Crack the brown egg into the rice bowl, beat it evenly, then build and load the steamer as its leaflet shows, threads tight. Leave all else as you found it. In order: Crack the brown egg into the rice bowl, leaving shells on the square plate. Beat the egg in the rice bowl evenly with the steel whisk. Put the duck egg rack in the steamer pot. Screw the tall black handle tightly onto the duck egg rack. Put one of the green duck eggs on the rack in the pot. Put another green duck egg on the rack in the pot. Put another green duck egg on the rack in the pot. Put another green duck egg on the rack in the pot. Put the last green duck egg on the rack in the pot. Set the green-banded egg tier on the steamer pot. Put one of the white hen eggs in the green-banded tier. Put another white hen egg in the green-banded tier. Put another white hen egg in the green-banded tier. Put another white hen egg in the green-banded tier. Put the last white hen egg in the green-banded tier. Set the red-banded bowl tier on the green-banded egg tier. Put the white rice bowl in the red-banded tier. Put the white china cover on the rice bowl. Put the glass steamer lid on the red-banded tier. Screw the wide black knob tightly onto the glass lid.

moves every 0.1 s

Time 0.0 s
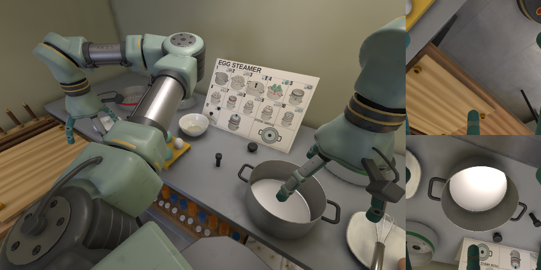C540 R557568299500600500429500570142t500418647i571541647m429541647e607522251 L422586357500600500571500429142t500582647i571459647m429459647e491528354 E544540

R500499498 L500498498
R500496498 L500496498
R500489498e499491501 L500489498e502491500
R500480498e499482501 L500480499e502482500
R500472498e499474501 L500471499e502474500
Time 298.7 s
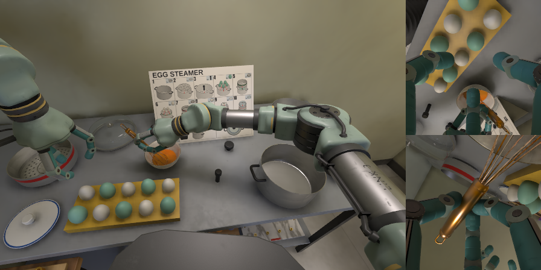C544 R455604353414550506496504400009t500477647i505504644m492504644e566561320 L423584317501600500404500530051t500534646i529484646m471483646e372514271 E504544

R516499537
R475500544
R459500510
R462499465
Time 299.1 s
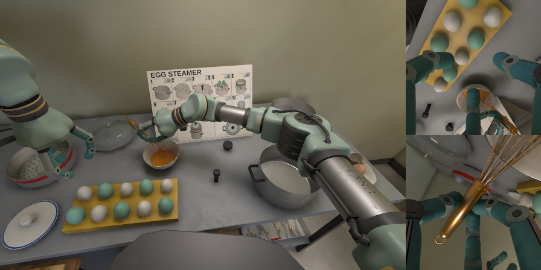C544 R448605361414550505496503400009t500477647i505504644m492504644e558566319 L422584317500600500404501530051t500534646i529484646m471483646e371514270 E504544

R499497451
R546496472
R553497510
R520499535
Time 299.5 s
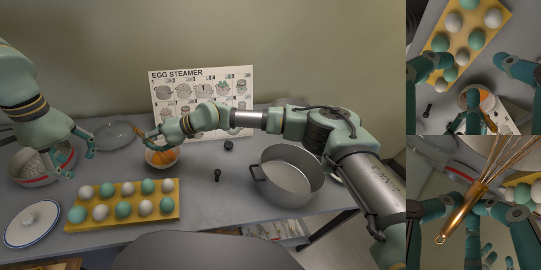C544 R457604355414550506495504400009t500477647i505504644m492504644e570561320 L423584317500600500404500530051t500534646i529484646m471483646e371514271 E504544

R478499546
R460500515
R461499470
R494498450
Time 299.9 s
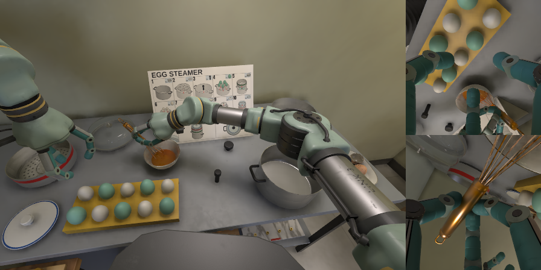C544 R447605359414550505496503400009t500477647i505504644m492504644e558565319 L423584317501600500404501530051t500534646i529484646m471483646e371514269 E504544

R542496468
R554497506
R524498534
R482499547
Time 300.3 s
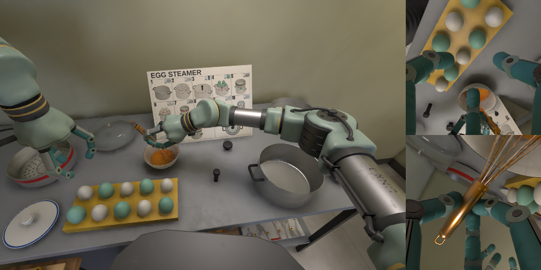C544 R455604359413550506496504400009t500477647i505504644m492504644e568563319 L422583317500600500405500530051t500534646i529484646m471483646e370514271 E504544

R461500519
R460499473
R489498450
R537496465
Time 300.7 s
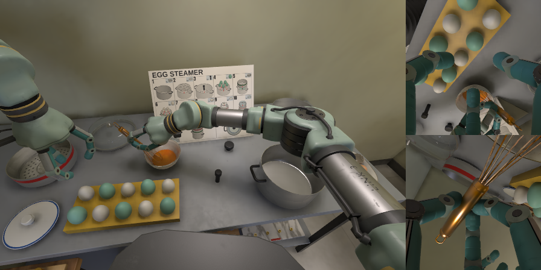C544 R447604352414550505496504400009t500477647i505504644m492504644e560562320 L423584317501600500404501529051t500534646i529484646m471483646e372514270 E504544

R555497502
R529498532
R486499547
R462500523
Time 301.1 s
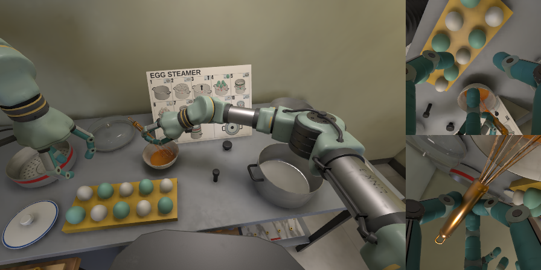C544 R452604363413550505496503400009t500477647i505504644m492504644e563565319 L422584317500600500405500530051t500534646i529484646m471483646e369514270 E504544

R460500478
R486498451
R533496463
R555497498
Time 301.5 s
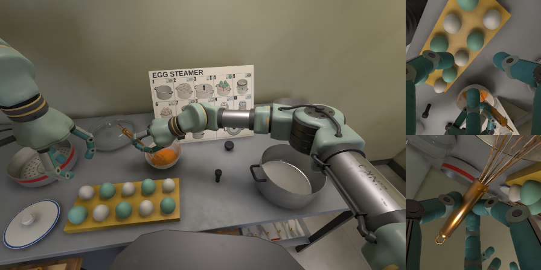C544 R449604352414550505496504400009t500477647i505504644m492504644e564561320 L423584317501600500404501530051t500534646i529484646m471483646e372514270 E504544

R532498529
R490499546
R464500527
R463499483
